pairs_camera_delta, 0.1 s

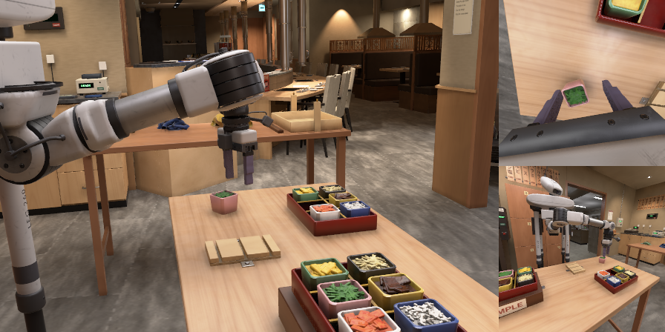R -27 26 1222, 5 97 23, 58 16 -80, 75. Base. Camera 405, -3 -97 -24

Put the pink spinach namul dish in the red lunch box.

position x=-35 y=+14 z=+3 rotation rx=+0.1 ry=-3.7 rz=-0.7 | base forward=+0 left=+0 turn_left=+0.0
